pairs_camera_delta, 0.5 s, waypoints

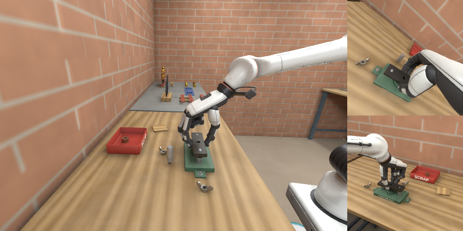R 92 96 619, -2 94 35, -100 -3 2, 38, tips 22 37 176, 33 97 178, 9 97 177, -14 61 79, -31 59 72. Base. Camera 1223, 2 -94 -35

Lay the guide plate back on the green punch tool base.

position x=+0 y=+10 z=+4 rotation rx=+0.5 ry=+0.0 rz=+0.1 grip=-15 thumb thumb_x=+2 thumb_y=+24 thumb_z=-7 index index_x=-2 index_y=-14 index_z=-4 middle middle_x=+0 middle_y=-12 middle_z=-4 ring ring_x=+0 ring_y=-1 ring_z=+1 little little_x=+1 little_y=+0 little_z=+0 | base forward=+0 left=+0 turn_left=+0.0
